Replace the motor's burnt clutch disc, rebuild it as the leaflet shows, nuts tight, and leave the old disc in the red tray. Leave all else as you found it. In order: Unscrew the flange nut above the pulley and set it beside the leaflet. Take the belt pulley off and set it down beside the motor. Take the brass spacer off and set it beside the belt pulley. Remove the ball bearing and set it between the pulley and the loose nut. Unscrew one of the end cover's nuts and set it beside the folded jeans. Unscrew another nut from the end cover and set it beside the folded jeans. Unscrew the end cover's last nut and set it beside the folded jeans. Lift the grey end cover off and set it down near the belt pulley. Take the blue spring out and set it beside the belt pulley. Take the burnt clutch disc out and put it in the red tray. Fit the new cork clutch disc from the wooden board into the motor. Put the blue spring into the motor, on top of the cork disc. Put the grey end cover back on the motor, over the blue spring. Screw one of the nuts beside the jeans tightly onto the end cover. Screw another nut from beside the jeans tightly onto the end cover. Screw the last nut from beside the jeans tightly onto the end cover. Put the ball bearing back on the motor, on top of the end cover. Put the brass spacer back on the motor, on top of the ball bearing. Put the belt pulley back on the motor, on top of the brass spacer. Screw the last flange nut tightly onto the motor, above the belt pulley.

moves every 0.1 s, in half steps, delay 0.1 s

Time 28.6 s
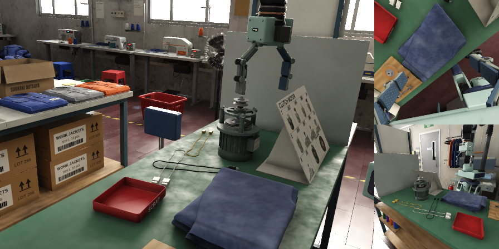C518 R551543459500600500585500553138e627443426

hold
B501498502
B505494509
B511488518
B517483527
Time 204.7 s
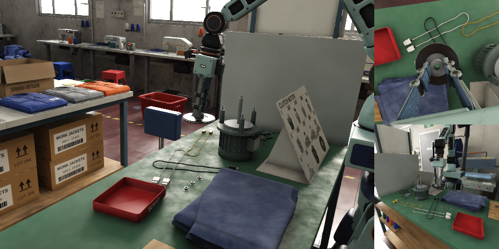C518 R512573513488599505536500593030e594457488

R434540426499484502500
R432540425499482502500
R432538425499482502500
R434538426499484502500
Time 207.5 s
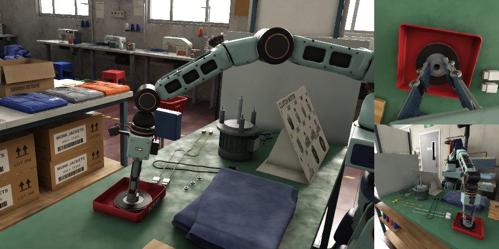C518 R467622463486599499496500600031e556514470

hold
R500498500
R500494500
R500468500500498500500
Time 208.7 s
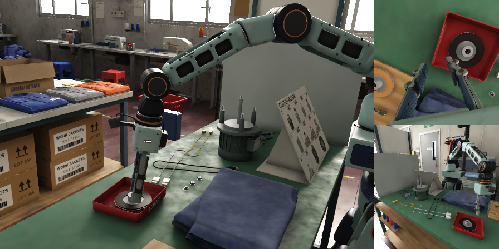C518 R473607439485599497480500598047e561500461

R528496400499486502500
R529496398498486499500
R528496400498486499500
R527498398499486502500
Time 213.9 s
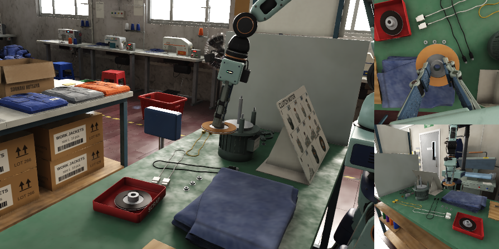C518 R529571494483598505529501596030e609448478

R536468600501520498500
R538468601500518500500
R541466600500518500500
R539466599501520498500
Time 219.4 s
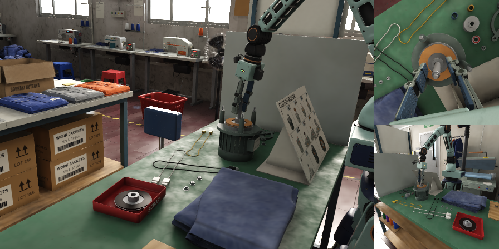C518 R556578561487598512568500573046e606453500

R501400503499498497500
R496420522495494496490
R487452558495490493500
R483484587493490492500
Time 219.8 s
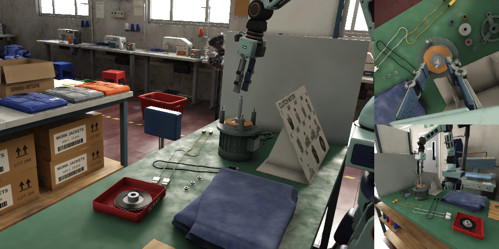C518 R555558565488599510566500575039e613449496

R480502597493490492500
R481508600495488493500
R481512600496488494500
R482518598496490494500
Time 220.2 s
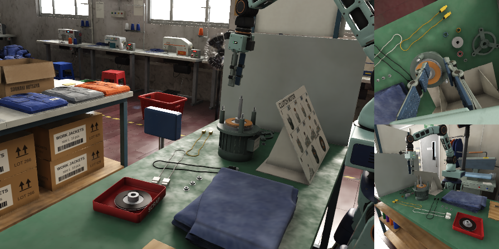C518 R551558585494600504559500580036e603459510

R481522595496490494500
R484528574496490494500
R491538542498492495500
R497534516501494498500
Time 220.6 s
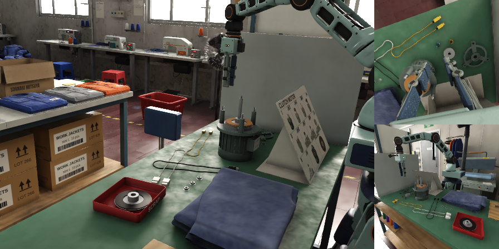C518 R548564603500600500553501585036e594477528

R498516504
hold
hold
R500500500500500500500
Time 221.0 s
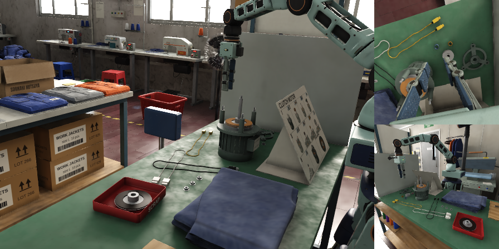C518 R547567604500600500551500586036e593480530

R500504500
R500526500
R500548500
R500562500
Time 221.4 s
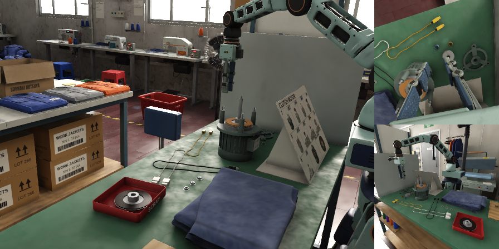C518 R547571604500600500551500586036e593481531

R500566500
R498566499
R500566500
R499566502
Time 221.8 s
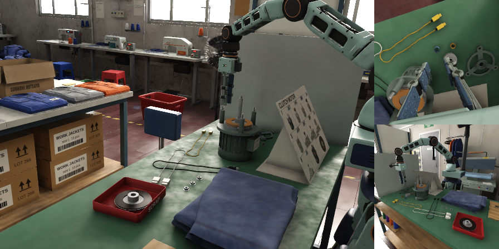C518 R547585604500600500551500586036e591485533

R499564502e485530508
R500564500
R501566498
R500566500
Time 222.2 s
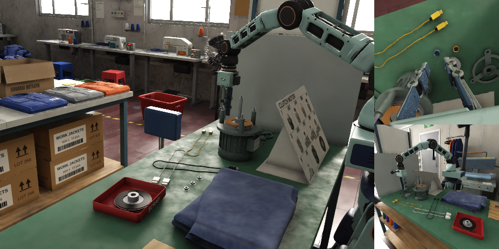C518 R547599604500600500551500586036e588492535

R499564502
R500558500
R500548500
R500526500
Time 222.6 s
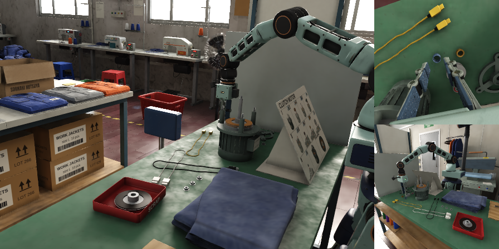C518 R547613604500600500551500586036e586499537

hold
hold
hold
hold
R499526502
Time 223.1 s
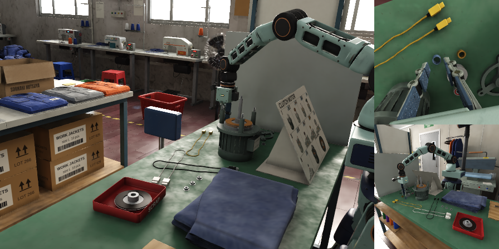C518 R547615604500600500551500586036e586501538

R501550503
R502552501
R499532502
R500514500
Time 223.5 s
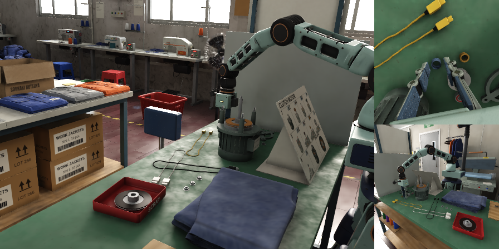C518 R548623604500600500551500586036e585506540

hold
hold
hold
R500500500500500500464
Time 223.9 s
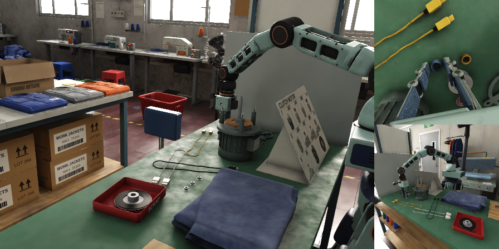C518 R548624604500600500551500586036e585507540

hold
hold
hold
hold
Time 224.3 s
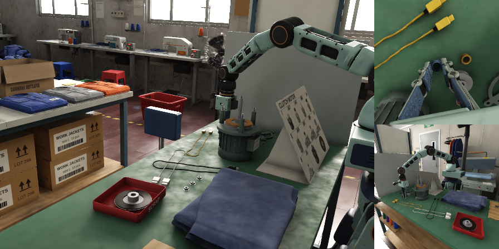C518 R548624604500600500551500586023e585507540

hold
hold
hold
R500468500
R501434498
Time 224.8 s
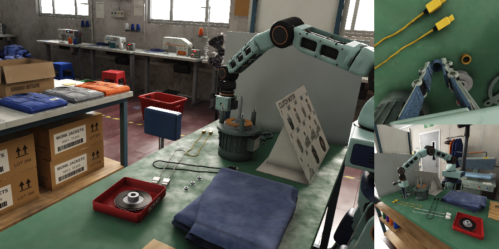C518 R548624604500600500551500586023e585507540

R502408492
R504402482
R504396478
R506396474
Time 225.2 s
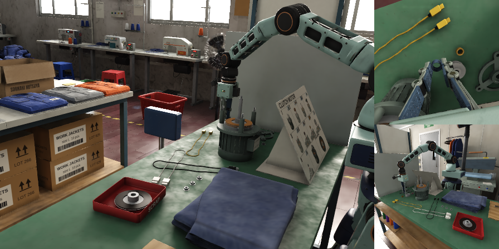C518 R548607603499600501552500586023e587494536

R506398474
R507400472e513442460
R507400468
R507404461
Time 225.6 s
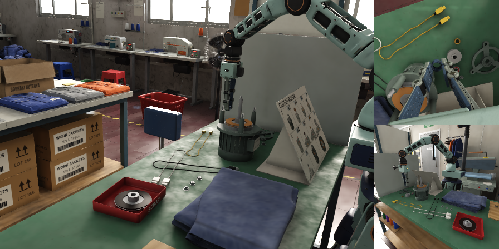C518 R549584597499600501552500586023e591479527

R511412450
R513422435
R514432420
R517444410
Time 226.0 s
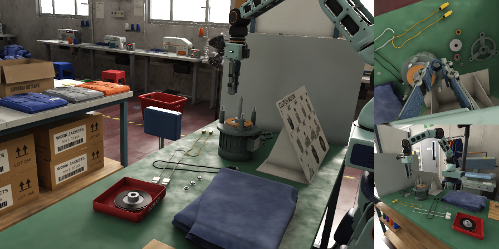C518 R551565586499600500552500586023e597465516

R518464407
R520482408
R515510432
R507532461
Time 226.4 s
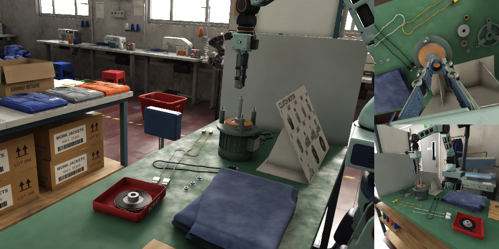C518 R555556566499600501552500586023e606454502

R501528485
hold
R500500500
hold
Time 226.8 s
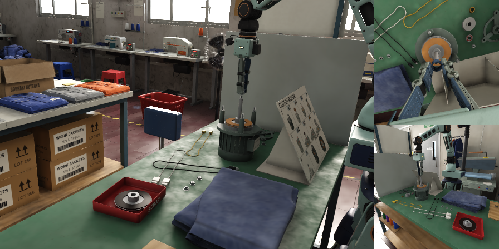C518 R556561561500600500552500586023e607453500

hold
hold
R500502500
R500508500
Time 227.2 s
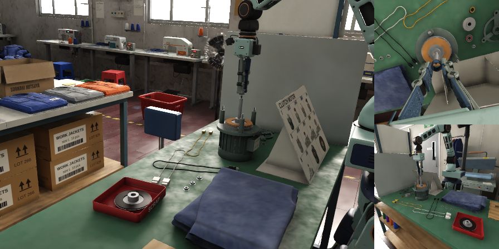C518 R556561561500600500552500586023e607453500

R500512500
R500510500
R500510500
R500510500
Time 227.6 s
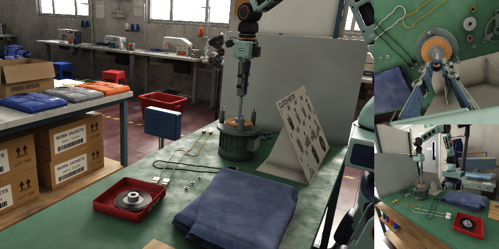C518 R556563561500600500552500586023e606453501

R500512500
R500510500
R500510500
R500510500
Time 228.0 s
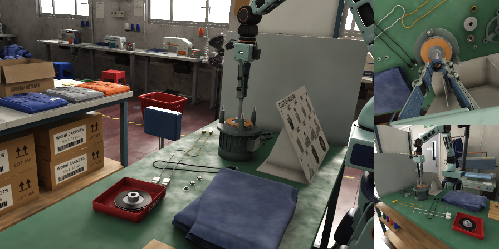C518 R556565561500600500552500586023e606454501

R500510500
hold
hold
hold
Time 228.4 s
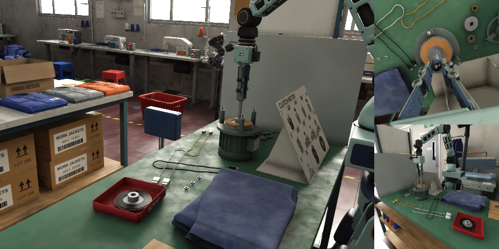C518 R556567561500600500552500586023e605454502

R500522500
R500546500
R500560500
R497558501
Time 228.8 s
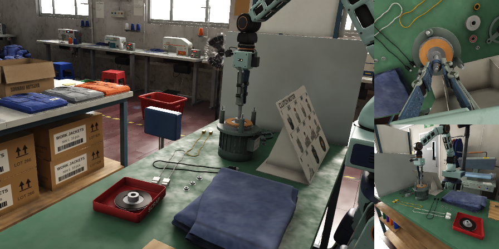C518 R556573561500600500552500586023e603456503

R500552500
R500542500
R500528500
R500518500
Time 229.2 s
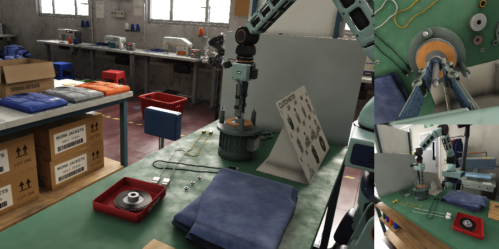C518 R556584561500600500552500586023e599459506

hold
hold
R500500500
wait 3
R500500500500500500513
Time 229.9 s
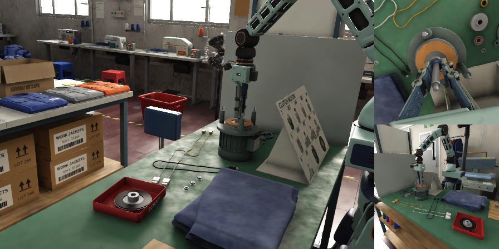C518 R556585562500600500552500586023e598460507

hold
hold
hold
R500488500
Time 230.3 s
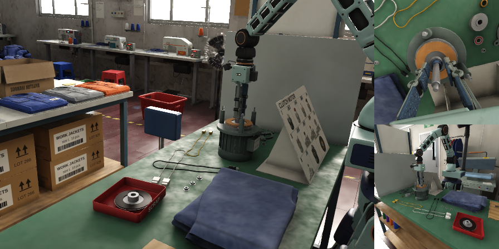C518 R556585562500600500552500586036e598460507

R500462500
R501432498
R501410498
R504404506500500500524
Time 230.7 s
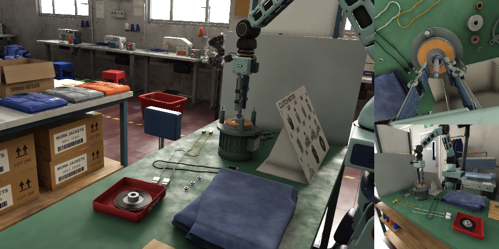C518 R556575561500600500552500586036e602457504

R513410519
R523432540
R539468566
R550506584
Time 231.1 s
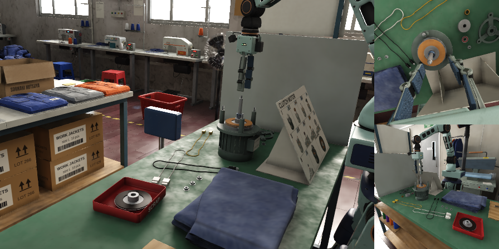C518 R559557567499600500551500586060e608453502

R551532587
R549544583
R545552577
R544560574
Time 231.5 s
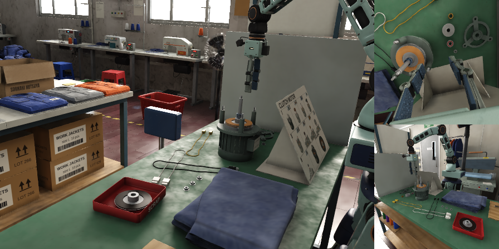C518 R570564585500600499552501586060e607457512

R541566571
R540570568
R538572565
R538574565
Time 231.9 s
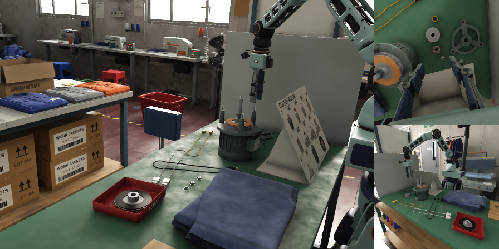C518 R580579600500600499552501586060e606466525

R539574563
R538574565
R536572564
R537574562
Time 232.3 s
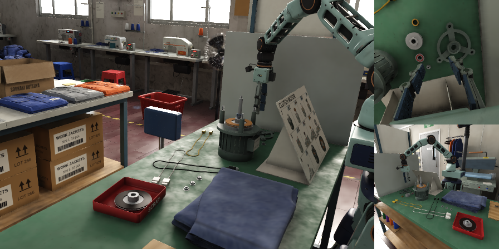C518 R588595614500600499551501586060e606479539

R536576559
R529574550
R517564530
R507548512
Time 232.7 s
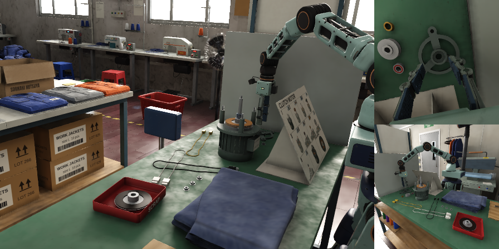C518 R595611626500600499552501586060e609495551

R501524503
hold
R498498499
hold
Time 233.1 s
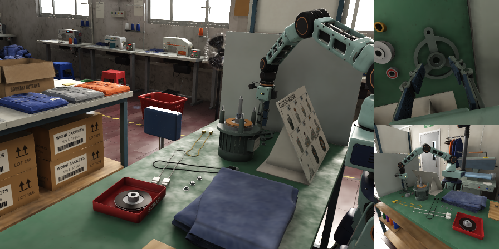C518 R595616626500600500551500586060e610499553

R500506500
R500524500
R501536498
R501534498
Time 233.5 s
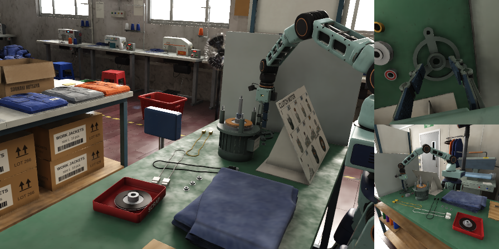C518 R595619626500600500551500586060e609500553

R500518500
R500508500
hold
hold
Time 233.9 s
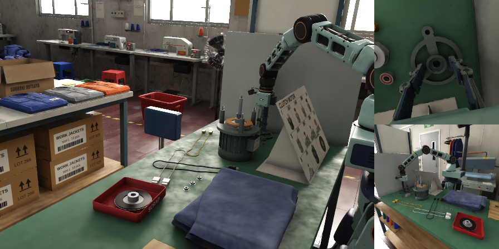C518 R595623626500600500551500586060e609503554

R500500500500500500460
R500500500500500500460
R500500500500500500460
R500500500500500500460
R500500500500500500490
